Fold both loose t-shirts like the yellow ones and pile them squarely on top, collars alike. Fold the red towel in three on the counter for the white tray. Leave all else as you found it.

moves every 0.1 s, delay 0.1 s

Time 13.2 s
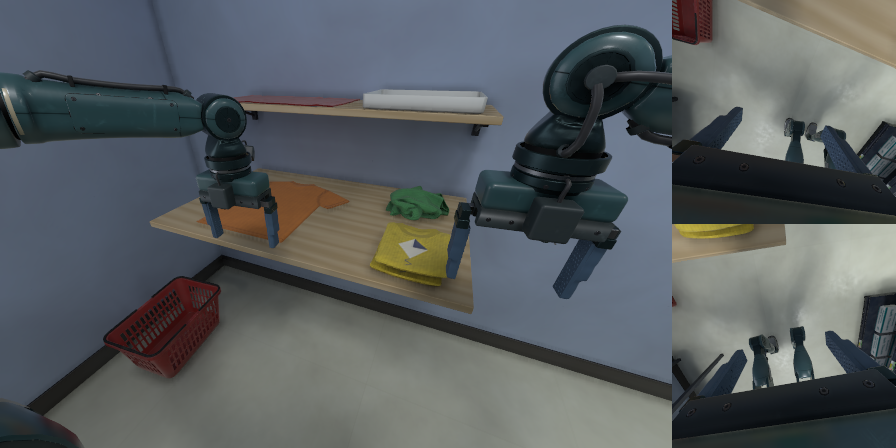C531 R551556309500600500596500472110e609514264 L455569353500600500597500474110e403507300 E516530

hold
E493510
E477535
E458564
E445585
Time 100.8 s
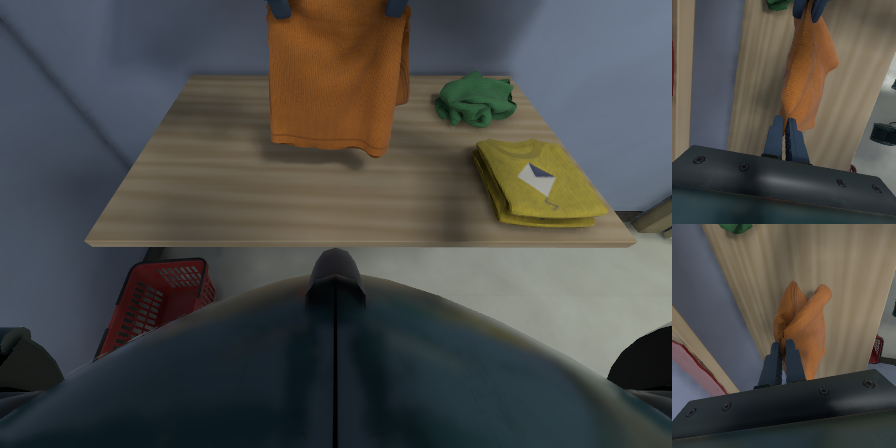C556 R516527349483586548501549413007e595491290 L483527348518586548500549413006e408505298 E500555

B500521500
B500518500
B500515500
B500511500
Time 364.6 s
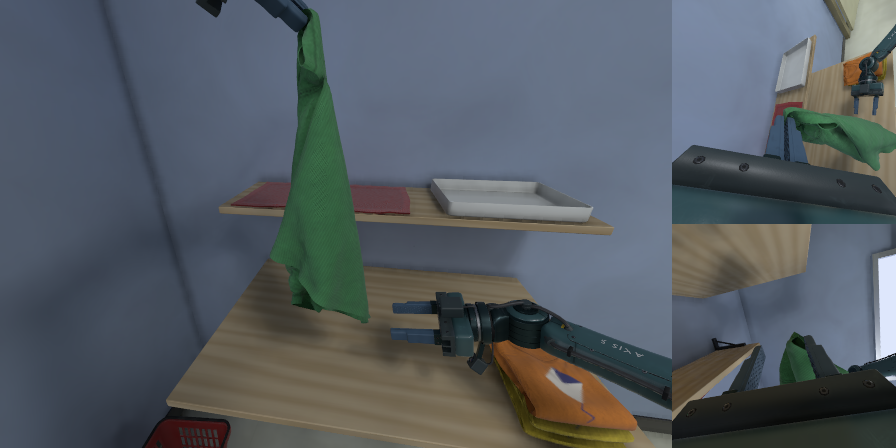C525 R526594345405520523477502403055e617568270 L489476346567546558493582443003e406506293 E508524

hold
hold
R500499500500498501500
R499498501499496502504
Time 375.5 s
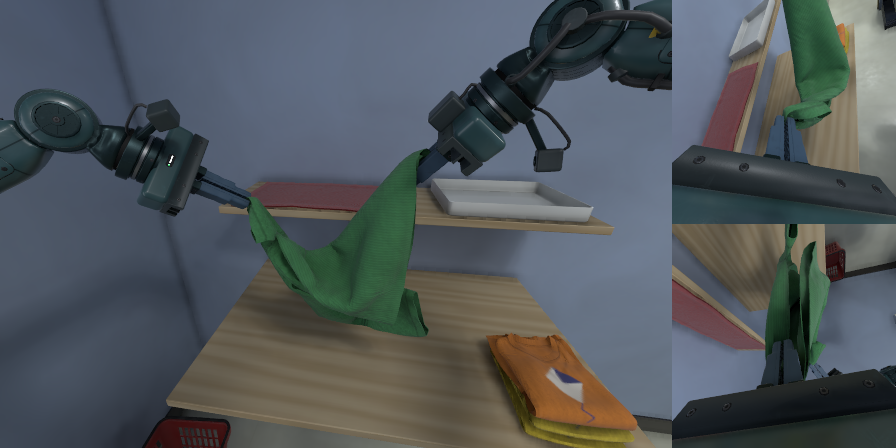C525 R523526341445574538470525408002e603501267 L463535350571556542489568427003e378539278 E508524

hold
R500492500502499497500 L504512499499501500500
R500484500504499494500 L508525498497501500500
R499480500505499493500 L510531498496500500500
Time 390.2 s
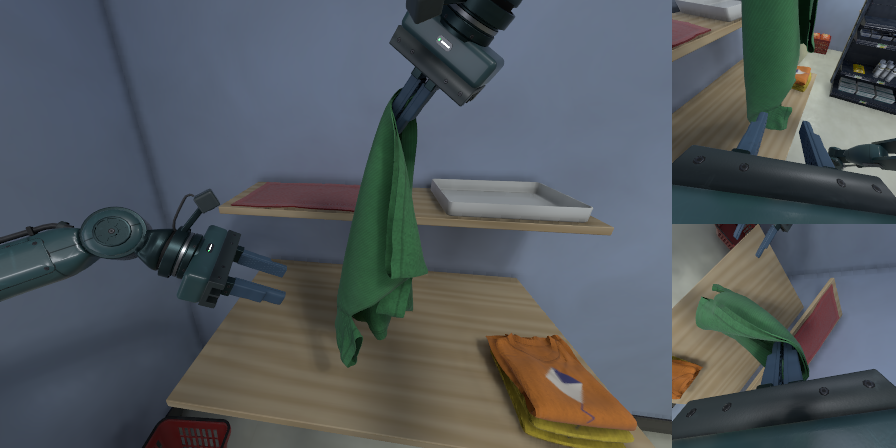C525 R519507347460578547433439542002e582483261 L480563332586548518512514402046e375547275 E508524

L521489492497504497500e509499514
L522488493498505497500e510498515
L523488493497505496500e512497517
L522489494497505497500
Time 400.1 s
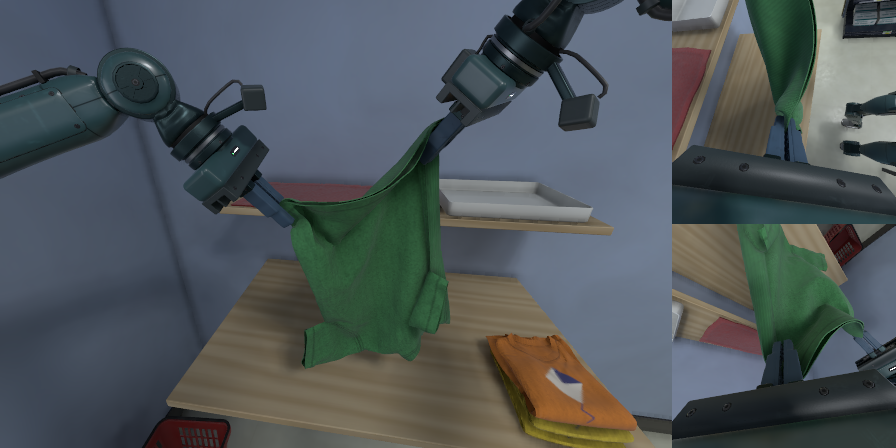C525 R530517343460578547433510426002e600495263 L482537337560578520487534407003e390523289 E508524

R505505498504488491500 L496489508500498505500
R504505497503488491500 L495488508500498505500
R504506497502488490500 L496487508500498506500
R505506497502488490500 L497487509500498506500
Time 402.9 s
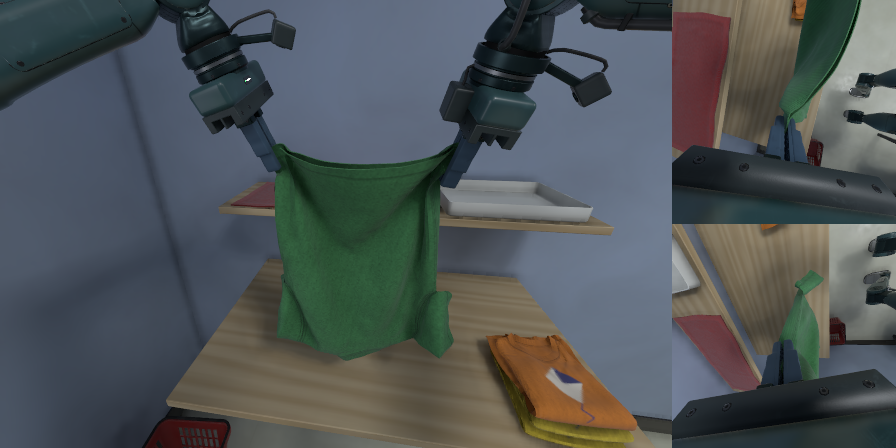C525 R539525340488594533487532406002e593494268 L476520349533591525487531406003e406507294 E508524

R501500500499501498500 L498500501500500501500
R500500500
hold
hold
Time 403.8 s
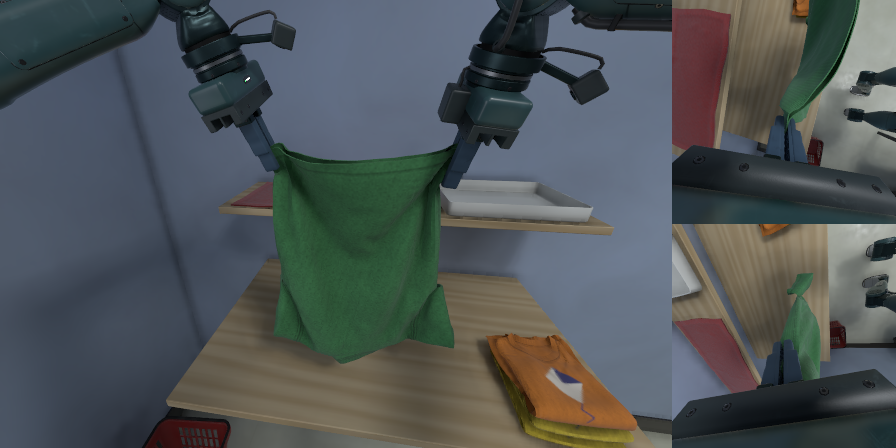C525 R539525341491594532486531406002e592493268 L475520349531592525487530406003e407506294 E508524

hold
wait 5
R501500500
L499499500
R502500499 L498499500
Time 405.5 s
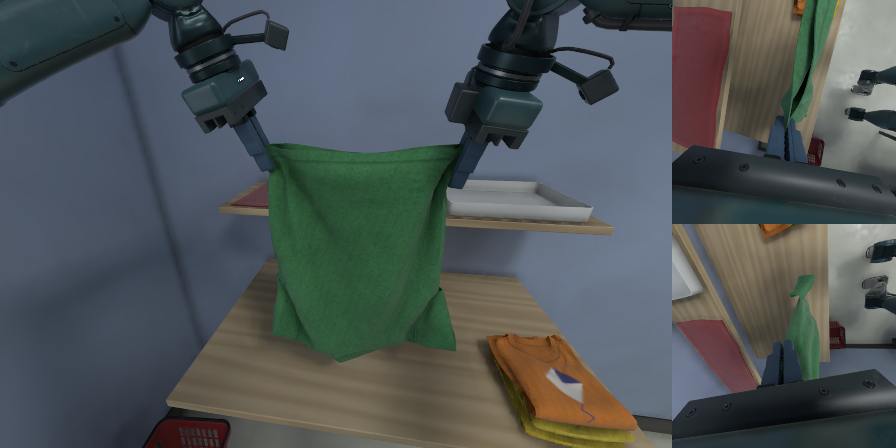C525 R541525340490594532487531406002e594494268 L473520349531591526487531406003e405507293 E508524

hold
hold
hold
hold
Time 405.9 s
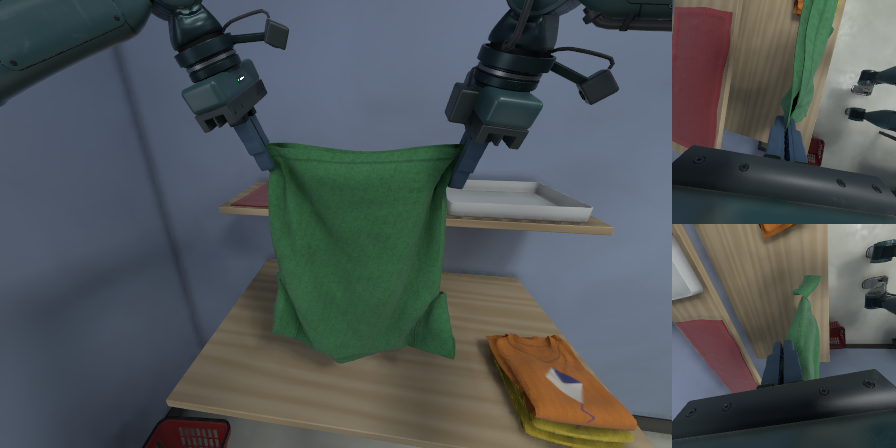C525 R541525340490594532487531406002e594494268 L473520349531591526487531406003e405507293 E508524

hold
hold
hold
hold
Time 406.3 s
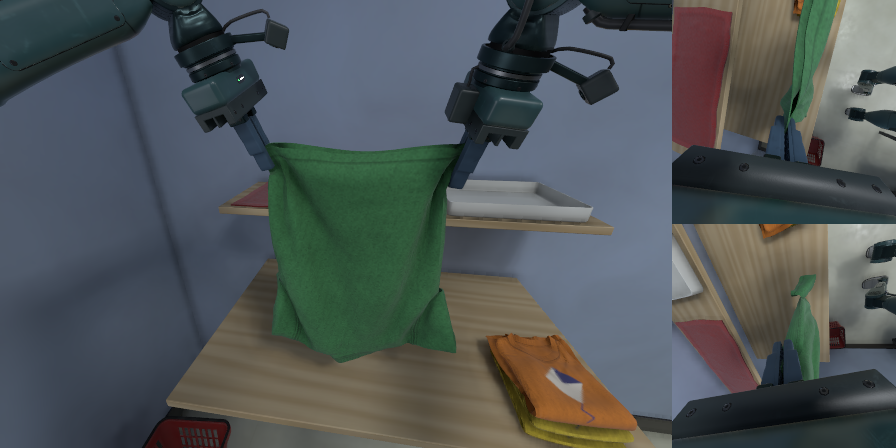C525 R541525340490594532487531406002e594494268 L473520349531591526487531406003e405507293 E508524

hold
hold
hold
hold
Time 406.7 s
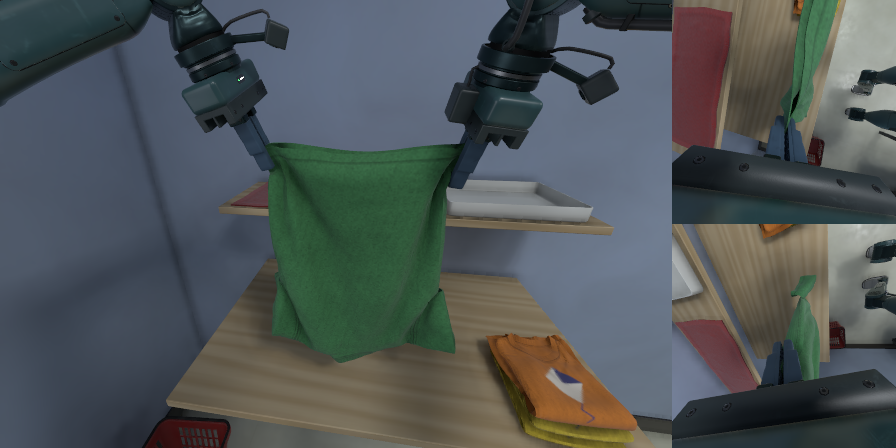C525 R541525340490594532487531406002e594494268 L473520349531591526487531406003e405507293 E508524

hold
hold
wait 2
L500501500
R500504500e498502499 L500505500e500503499
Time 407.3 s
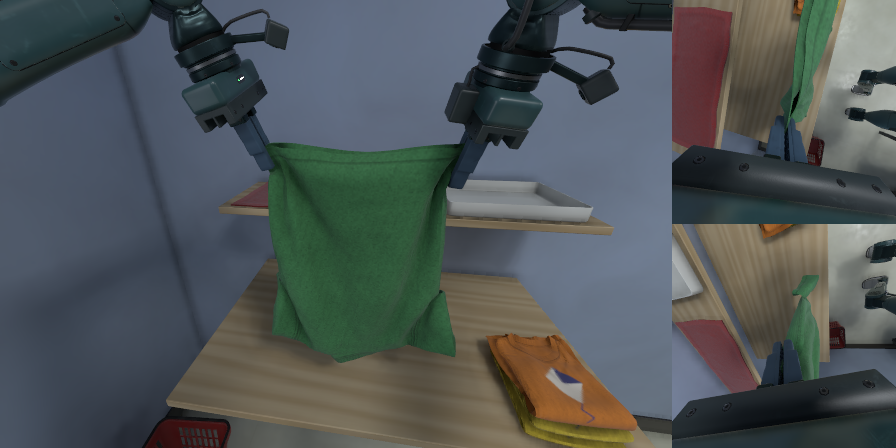C525 R541525340490594532487531406002e594494268 L473520349531591526487531406003e405507293 E508524

R500512500e498510499 L500512500e500510499
R500520500e499518500 L500519500e500518499
R500525500e501522500 L500525500e499523500
R500526500e501523500 L500526500e498524501
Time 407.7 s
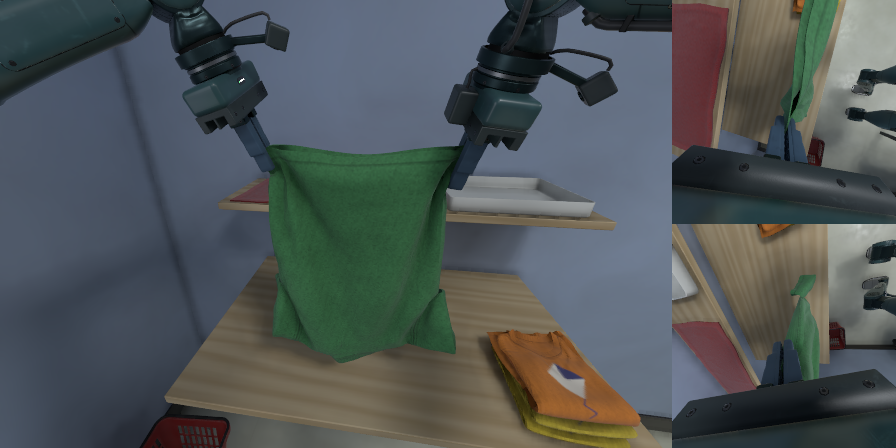C525 R541525340490594532487531406002e593493268 L474521349531591526487531406003e405507293 E508524

R500524500e501522501 L500524500e499523501
R500521500e500521501 L500521500e500521500
R500519500e499520500 L500519500e500520500
R500518500e498520500 L500518500e501520500
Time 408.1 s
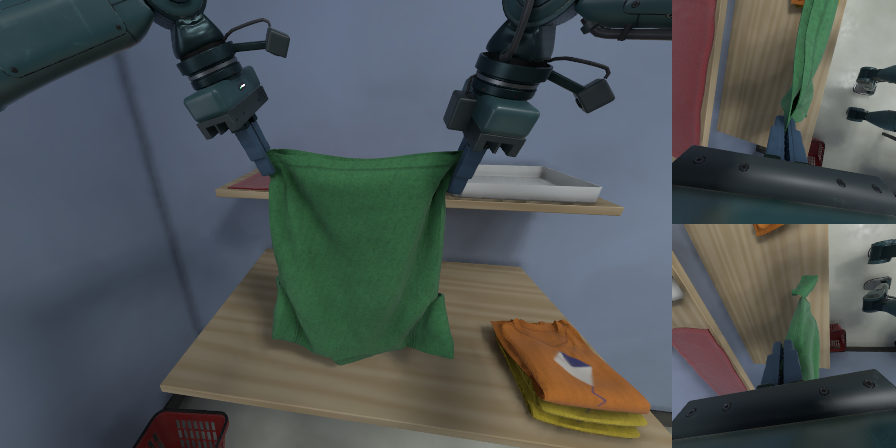C525 R541527340490594532487531406002e594494267 L474522349531591526487531406003e405507293 E508524

R500514500e497519500 L500514500e503518500
R500506500e498511500 L500506500
hold
hold
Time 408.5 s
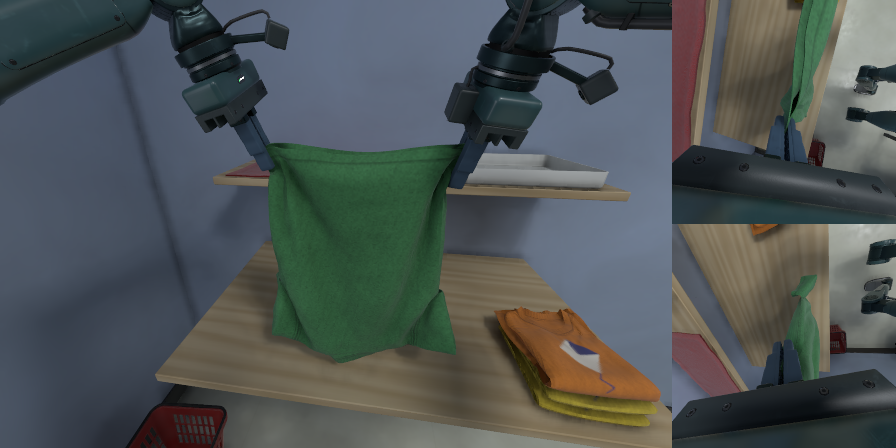C525 R541525340490594532487531406002e593493267 L473520349531591526487531406003e406506293 E508524

hold
hold
L500501500
R500500499 L500501499
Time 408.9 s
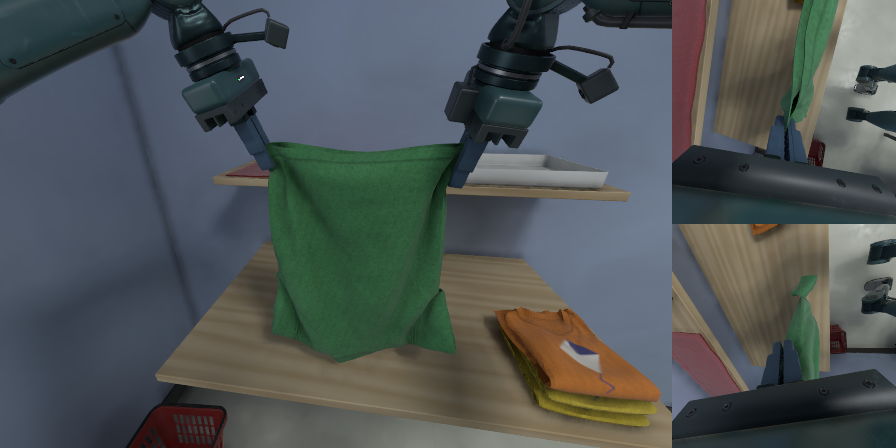C525 R541525340490594532487531406002e593493267 L474520349531591526487531406003e405507293 E508524

R500500497 L500500498 B502500500
R500500496 L500500496 B504500500
R500500495 L500500494 B506500500
R499500493 L500500493 B507501500
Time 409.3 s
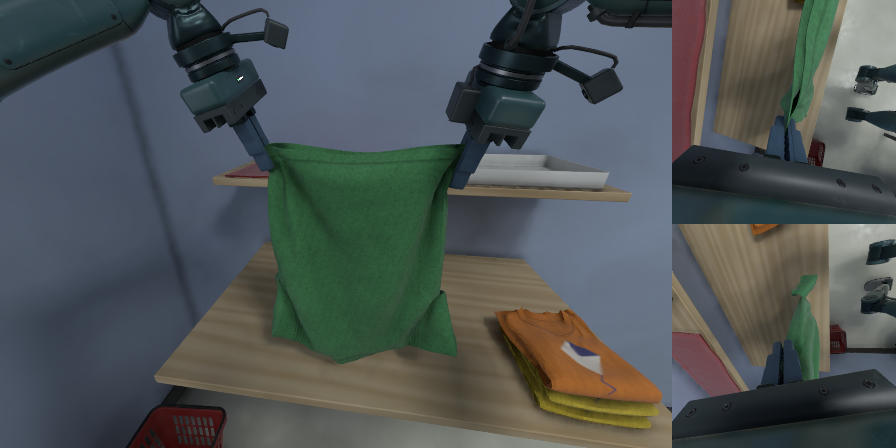C525 R541525339490594532487531406002e594493267 L474520348531591526487531406003e405507293 E508524

R499500491 L499500491 B508501500
R499500490 L499500490 B510501500
R500500489 L499500488 B511501500
R500501488 L500500487 B512501500
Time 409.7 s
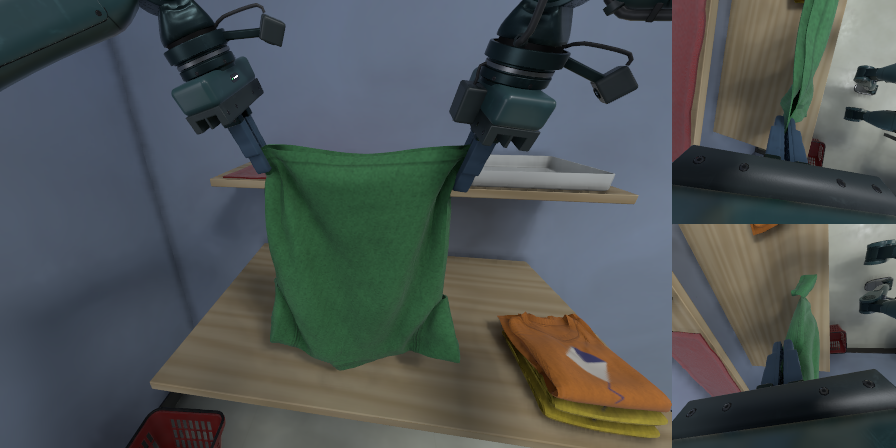C525 R541525335490594533487531406002e596493264 L473520344531591526487532406003e403507291 E508524

R499500486 L499500486 B513501500
R499499485 L499500485 B515501500
R500500485 L499500485e493498493 B516502500
R499501484499500500500 L500500484e493498492 B516502500
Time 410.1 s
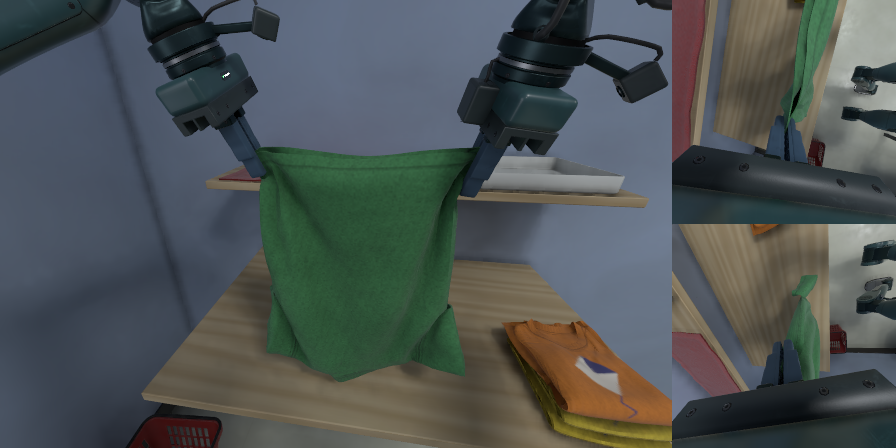C525 R541525329490594533487531406002e598492261 L473520338531591526487532406003e400507289 E508524

R499500483 L499500483e494499493 B516502499
R499499482 L499500483 B516501499
R499500483 L500500483 B517501500
R499500483 L499501483 B517501500
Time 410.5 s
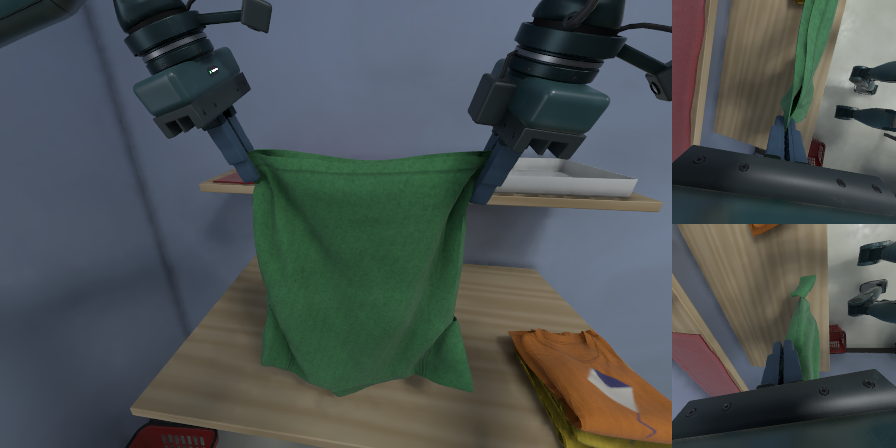C525 R541525322490594532487531406002e601492257 L473520331531591526487532406003e397507286 E508524

R499500484e505497489 L499500484 B516502500
R499500484 L499500484 B516502500
R500500484 L499500484 B515502500
R500500485 L499500485 B515501500
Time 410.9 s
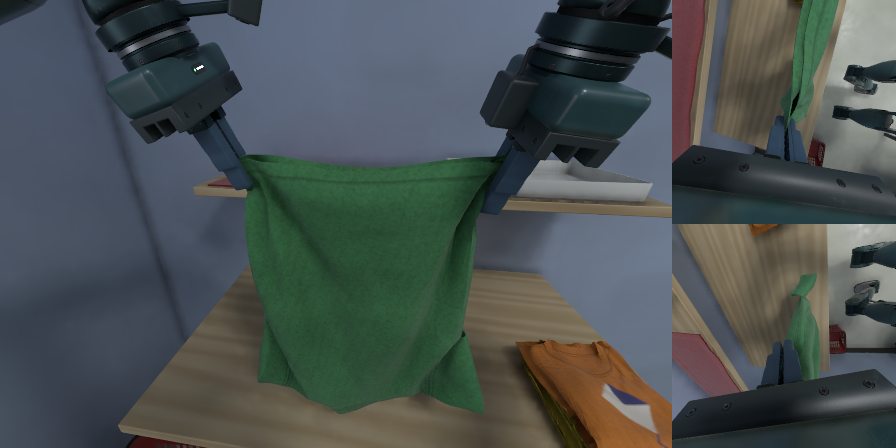C525 R540525315490594532487531406002e603491253 L472520324531591526487532406003e395507284 E508524

R500500486 L500500487499501500500 B513501500
R499500487 L500500487 B512501500
R499500489 L499500488 B511501500
R499499490 L499500490 B510501500
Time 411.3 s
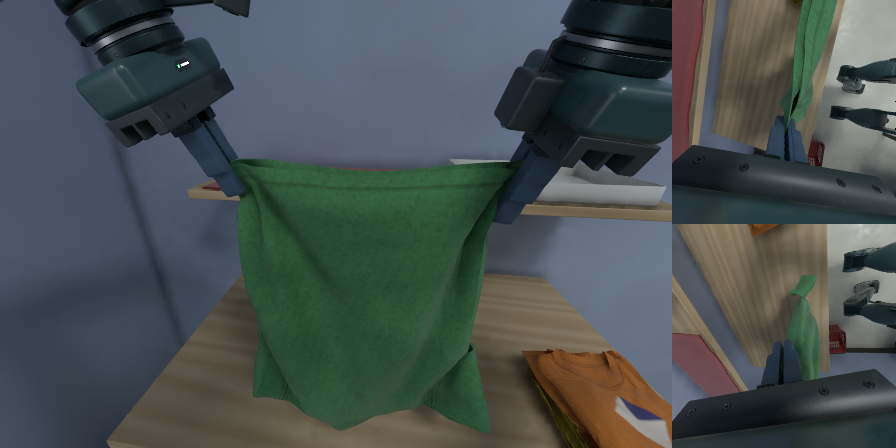C525 R540525309490594532487531406002e605491250 L472520318532591525486531406003e393507282 E508524

R500500492 L500500492 B508501500
R500500493 L500500493500500500500 B507501500
R500500494 L499500494e498497495 B505500500
L500500497 B504500500
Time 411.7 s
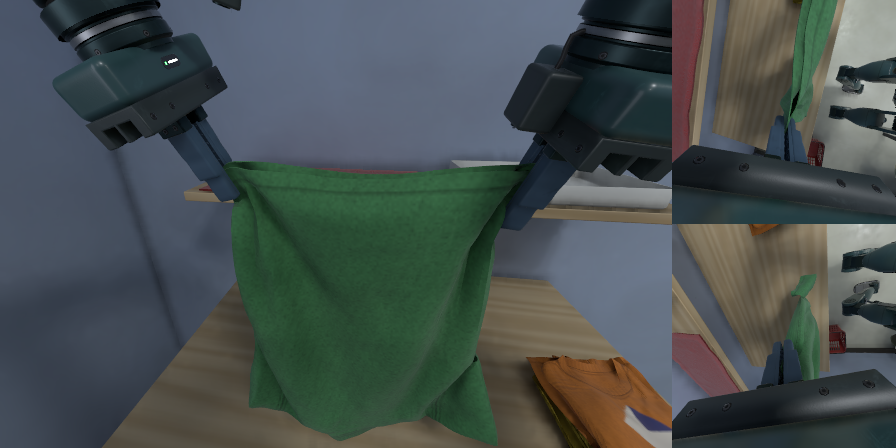C525 R540525306490594532487531406002e606492249 L472520315532591526486531406003e392507281 E508524

R500500498 L500499498
hold
hold
hold
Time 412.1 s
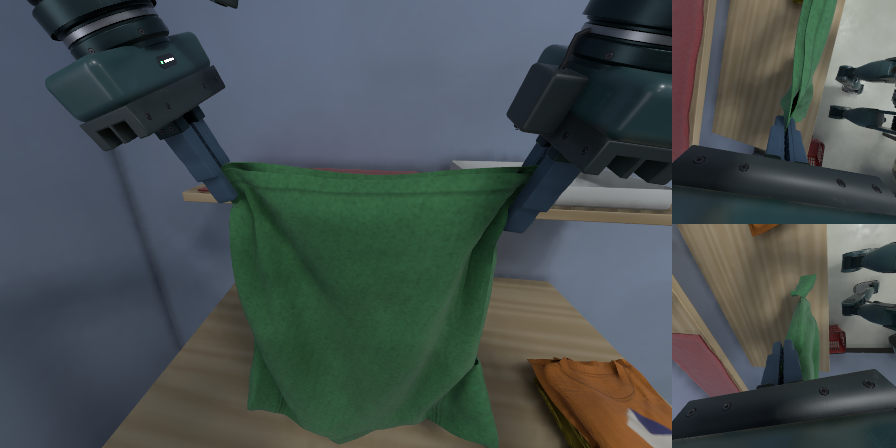C525 R540525305490594532487530406002e606492249 L472520314532591525486531406003e392507281 E508524

hold
hold
R499500497 L500500497
R499500494 L499500494
R498500490 L498500490
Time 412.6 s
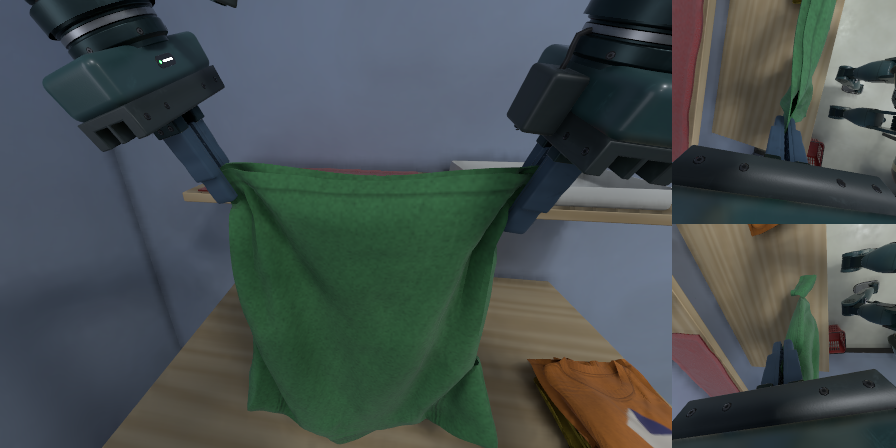C525 R540525304491594532487530406002e606492248 L472520313532591525487531406003e392507280 E508524

R498500487499500500500 L498501487499500500500
R497501484e503502498 L498502485
R497501484499500500500e505505502 L497502484498500501500
R497502485498500500500 L497502484
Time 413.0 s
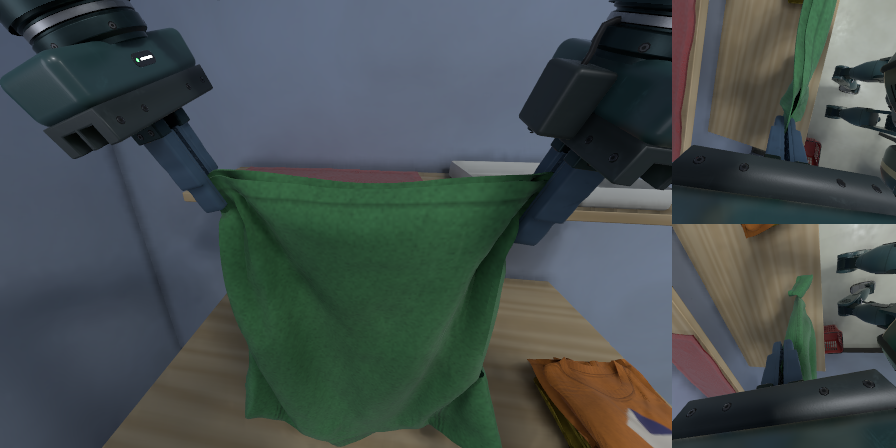C525 R539525299491595531487530405002e607492247 L471521308532592525487530406003e390507279 E508524

R498503486 L498503485
R498503487 L498504488499500500500
R498503488499500501500 L498505489498500500500
R498504490 L499505490
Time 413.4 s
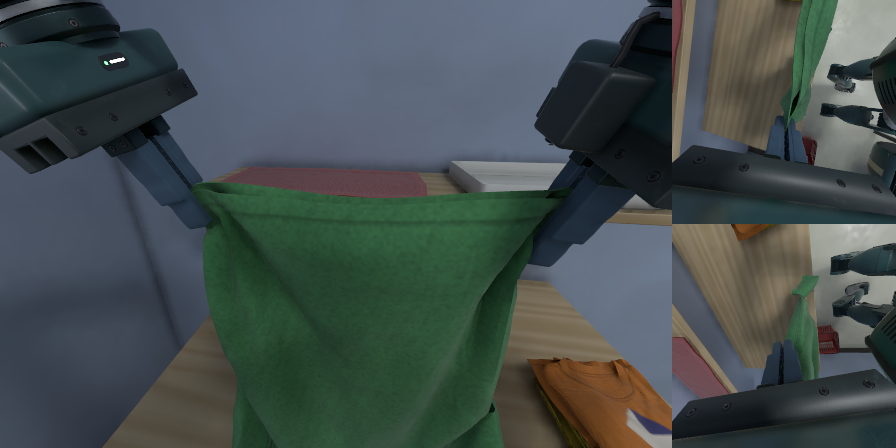C525 R538527293491595530487528405002e609493247 L470522302531592523487528405003e389508277 E508524

R498505491499500500500 L499506491499500500500
R498507491499500500500 L499508492499500500500
R498510492e504505503 L498510492
R499512493498500500500e505508507 L499512492499500500500
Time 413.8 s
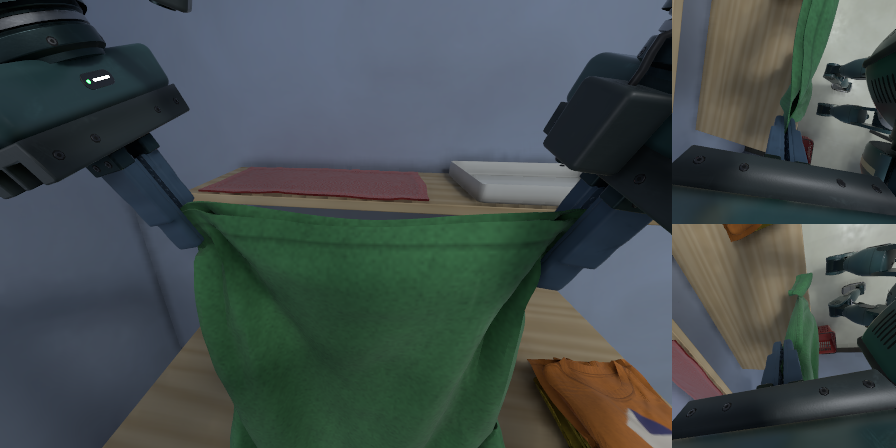C525 R537529289490595529486527405002e610493245 L470525298531593522487527405003e387509276 E508524

R500514494e505508506 L499514493498500500500
R499515494 L499516495
R499516495499499501500 L499517495
R500515496 L500516496499501501500e495504497
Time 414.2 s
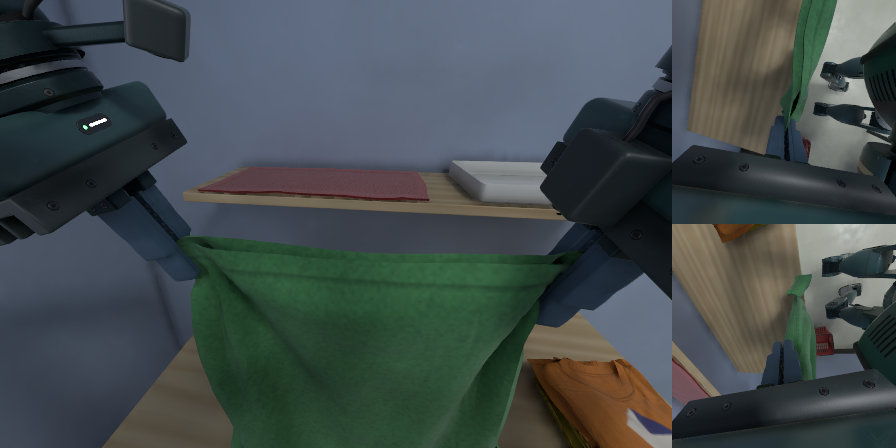C525 R537535286490596527486526404002e612496247 L469532295531593520487525404003e385512275 E508524

R500514498499500500500 L500514497
R500511498 L500511498
R499508499 L499508499
L500504500
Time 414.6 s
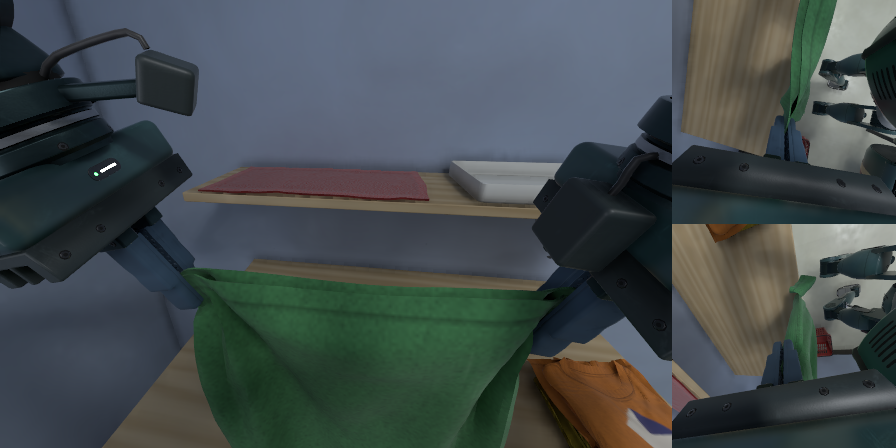C525 R537541285490596526486524404002e613498248 L469537294530593519486524404003e383513274 E508524

R500501500 L500501500
hold
hold
E498505
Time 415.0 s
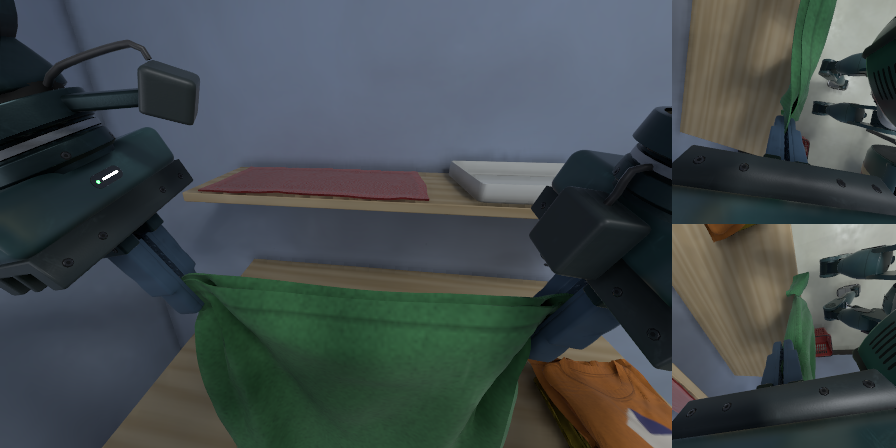C525 R537541285490596526486524404002e613498248 L469538294530593519486524404003e383514275 E508524

E490526
E480554
E471576
E471577
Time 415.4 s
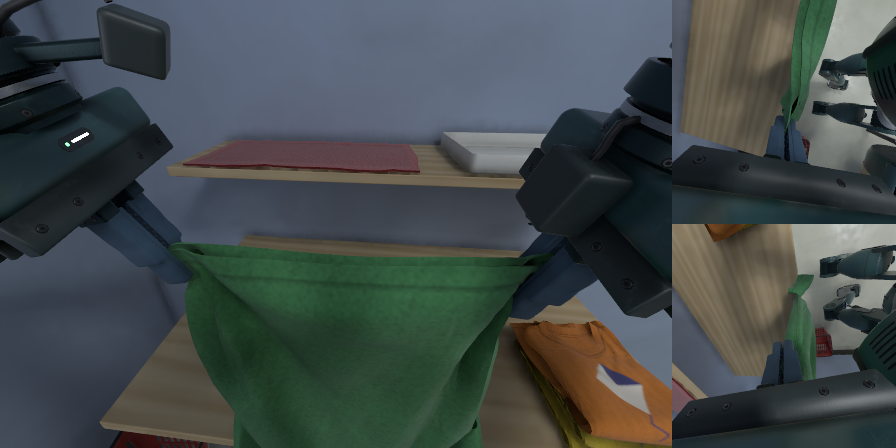C532 R534538287489596525491524403002e612495254 L466535293529593521491524403003e381511269 E505531

E479555
hold
hold
hold
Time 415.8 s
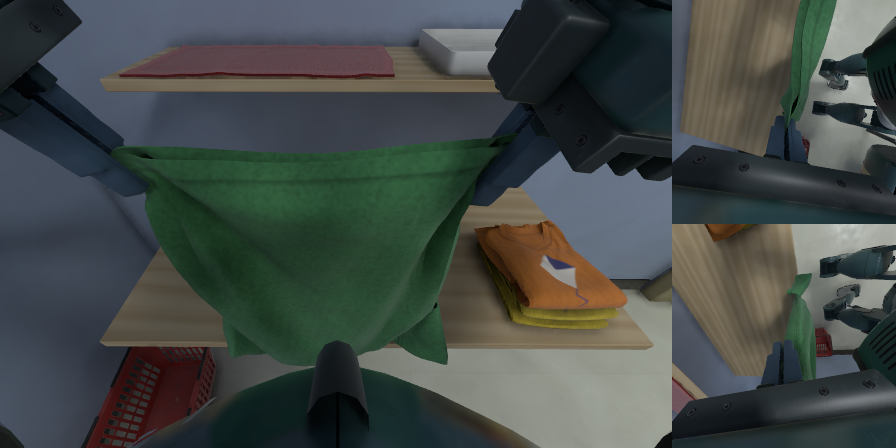C545 R528533292486596524500524403002e609490266 L460530292527593523499524403003e378506261 E500545

hold
hold
hold
hold
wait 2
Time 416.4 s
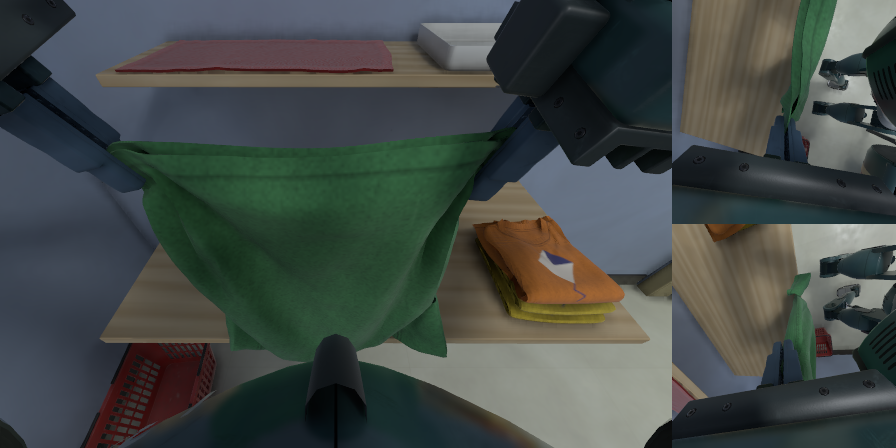C546 R528533292486596524500524403002e609490267 L460530292527593523500524403003e378506261 E500545

hold
hold
hold
hold
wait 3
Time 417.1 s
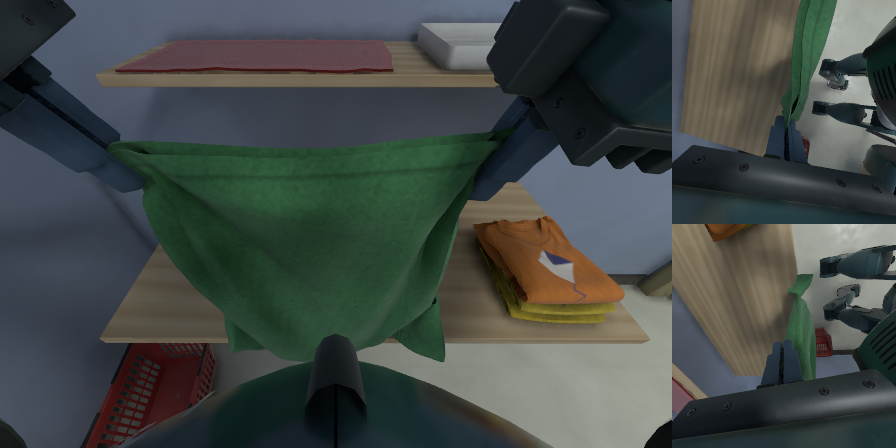C546 R528533292486596524500524403002e609490267 L460530292527593523500524403003e378506261 E500545

R500503503 L500503503
R500506507 L500506507
R500510511 L500509511
R500512514 L500512514
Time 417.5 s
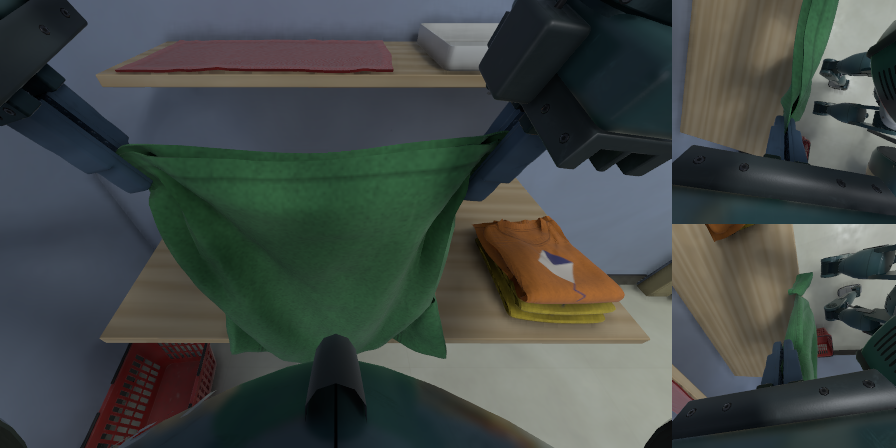C546 R528535294486596524500524403002e609490268 L460531294527593523500524403003e378506261 E500545

R500515517 L500515517500500499500
R500517520e500505508 L500517519
R501518521 L501518520
R501518520 L501517520
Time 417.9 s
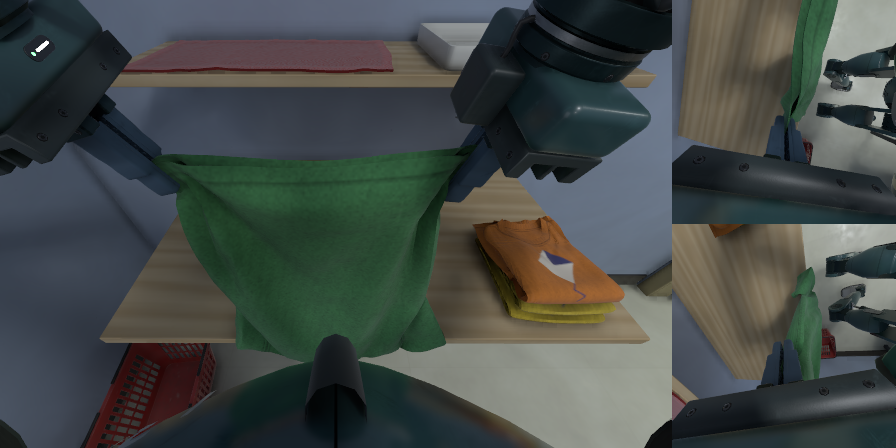C546 R528541302486596524500524403002e609493271 L460538301528593523500524403003e377509264 E500545

R500518520 L500517520
R500518520 L500518519
R500518519 L500519519e502503506
R500518519 L500518519
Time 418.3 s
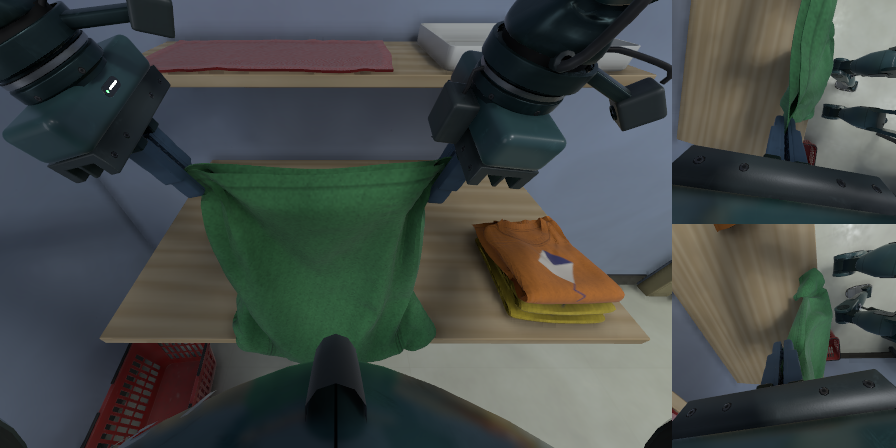C546 R528549311486596524500524403002e608496276 L460546310528593523500524403003e378512267 E500545

R500518519 L500517519
R500518519 L500519519
R500518519 L500519520
R500518519e496505508 L501518519
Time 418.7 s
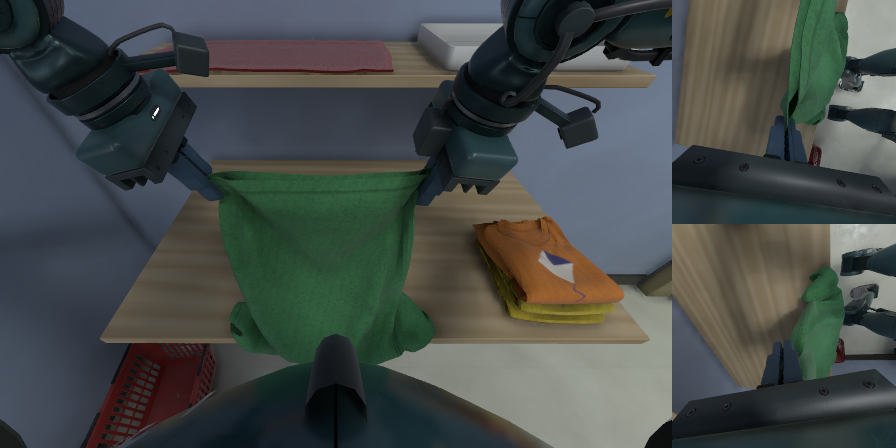C546 R528557319486596524500524403002e606500281 L460554318528593523500524403003e379514271 E500545

R500518519 L501518518501500500500
R501517519501500500500 L500518518
R501518519 L500519519
R500519519 L500519520
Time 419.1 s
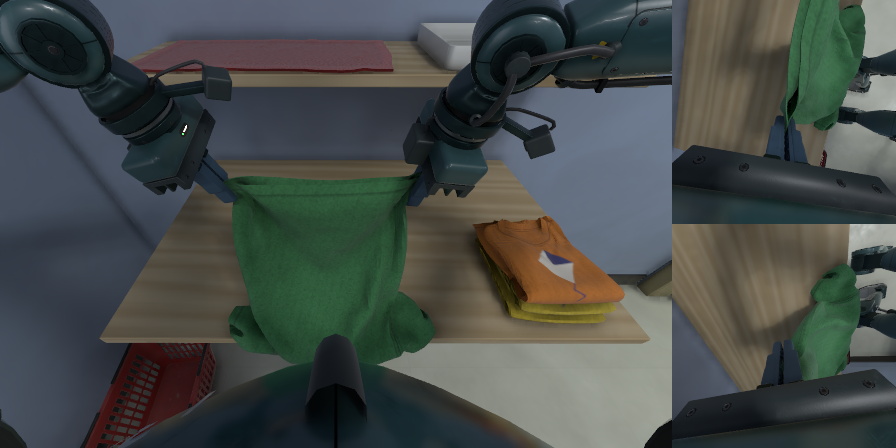C546 R528565327486596525500525403002e605502285 L460562326528593524500525403003e380517275 E500545

R500519519 L500519519501500500500e505503508
R500518518501500500500 L500519518
R500518518 L500518518
R500518518 L500519519
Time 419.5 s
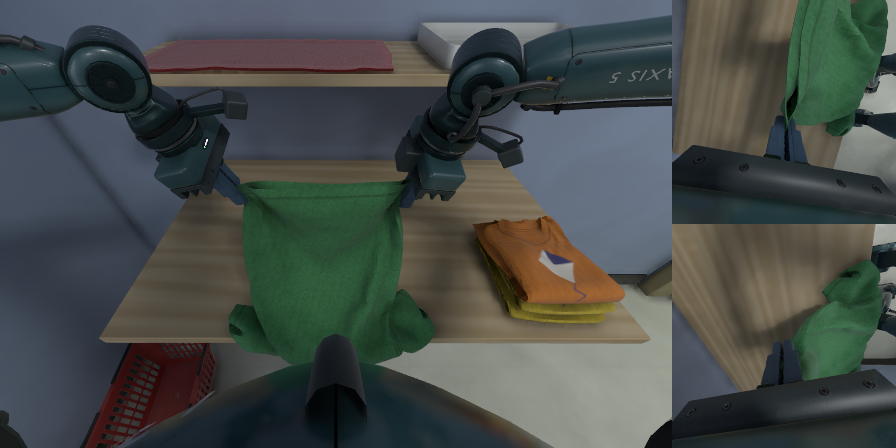C546 R528573335486596525500525403002e602506289 L460570335528593524500525403003e382519279 E500545

R500518519 L500519519
R500518519 L500519519
R500518519e493507509 L501519518
R500518518 L500519519
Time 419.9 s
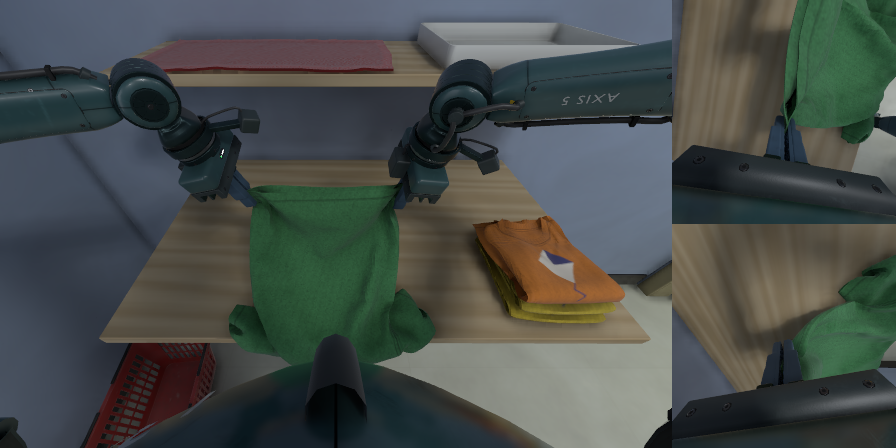C546 R528580343486596525500525403002e600510293 L460578343528593524500525403003e385522283 E500545

R500519518 L500519519
R500519519 L500519519
R501518519 L500519518
R501518518 L500519519
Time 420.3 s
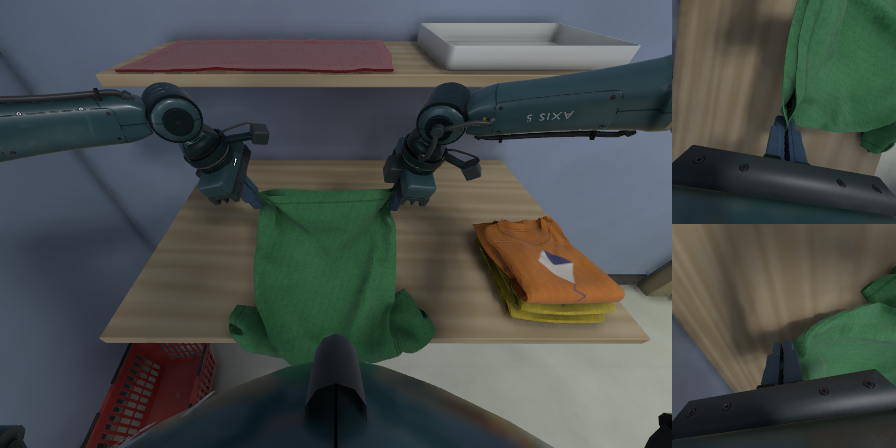C546 R528589351486596525500525403002e596515298 L460587351528593524500525403003e388526288 E500545

R500519518 L500519519e510505510
R500519519 L500519519
R500518519 L500519518
R500518518 L500520518
